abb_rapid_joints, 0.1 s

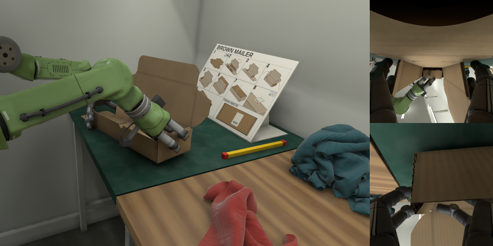R joints -9 -32 32 100 154 66 82, 506 -161 58, 70 -1 -71, -1 100 -2, 31, tips 18 -23 129, 18 24 129, -18 16 128, -18 -23 129. L joints 20 10 15 55 105 -128 -152, 485 121 26, 2 -90 -45, 100 2 0, 126, tips 18 79 144, 18 -78 144, -18 -78 144, -18 80 144. Torso joints 746. Base. Camera 77 -632 371, 65 66 -38, 73 -67 9
T_ROB_R: MoveAbsJ [-8.9,-32.1,31.6,100.3,154.0,65.5,81.6], vmax, fine, tool0;
T_ROB_R: g_MoveTo 30.9;
T_ROB_R: Set_thumb [18.2,-23.3,129.1];
T_ROB_R: Set_index [18.4,23.6,129.0];
T_ROB_R: Set_middle [-18.4,16.4,128.4];
T_ROB_R: Set_ring [-18.4,-22.7,129.0];
T_ROB_L: MoveAbsJ [20.4,9.8,15.1,54.7,105.4,-127.7,-152.5], vmax, fine, tool0;
T_ROB_L: g_MoveTo 126.1;
T_ROB_L: Set_thumb [18.3,79.0,143.8];
T_ROB_L: Set_index [18.4,-78.4,144.3];
T_ROB_L: Set_middle [-18.4,-78.3,144.3];
T_ROB_L: Set_ring [-18.4,79.8,143.6];
Set_torso [746.2];
Set_base [0.0,0.0,0.0];

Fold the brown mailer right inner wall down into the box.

T_ROB_R: MoveAbsJ [-9.7,-33.0,29.9,101.4,153.7,59.8,85.2], vmax, fine, tool0;
T_ROB_R: g_MoveTo 15.4;
T_ROB_R: Set_thumb [18.2,-19.5,127.1];
T_ROB_R: Set_index [18.4,21.6,127.9];
T_ROB_R: Set_middle [-18.4,15.9,128.3];
T_ROB_R: Set_ring [-18.4,-23.0,128.7];
T_ROB_L: MoveAbsJ [20.4,10.2,14.8,54.2,105.7,-127.8,-152.9], vmax, fine, tool0;
T_ROB_L: Set_thumb [18.3,78.9,143.9];
T_ROB_L: Set_index [18.4,-78.7,144.5];
T_ROB_L: Set_middle [-18.4,-77.6,144.7];
T_ROB_L: Set_ring [-18.4,76.3,144.6];
Set_base [0.0,0.1,0.0];
